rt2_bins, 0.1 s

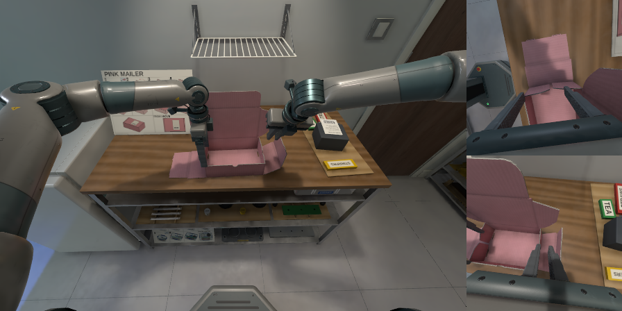R 647 -150 160, 48 12 -87, 5 -99 -11, 20. L 628 114 84, -4 -1 -100, 100 4 -4, 103. Base. Head 0 47. Camera 133 1 606, 68 0 -73, 0 -100 0

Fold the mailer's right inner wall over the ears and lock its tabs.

0 127 112 119 133 124 129 215 128 128 128 128 128 128 49 128 128 128 128 128
